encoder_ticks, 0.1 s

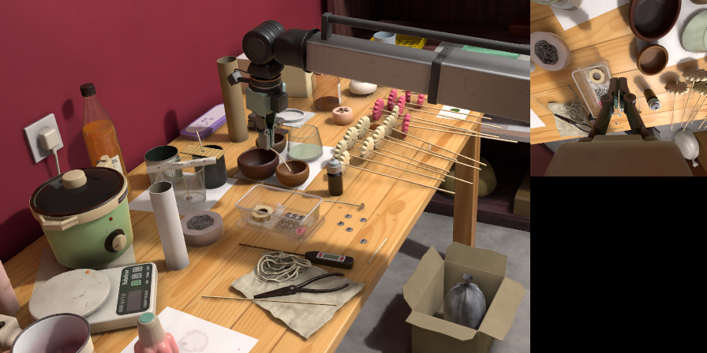R joints 31 96 244 220 -1 -88 12, 860 -495 911, 11 -9 -99, -68 -73 -1, 0. Torso joints 546. Base. Camera 812 755 1534, 4 -87 -49, -99 2 -12
2402,3143,244,220,2034,1042,2184,0,546,0,0,2048

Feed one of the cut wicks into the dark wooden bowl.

2426,3140,267,244,2031,1073,2154,0,546,0,0,2048
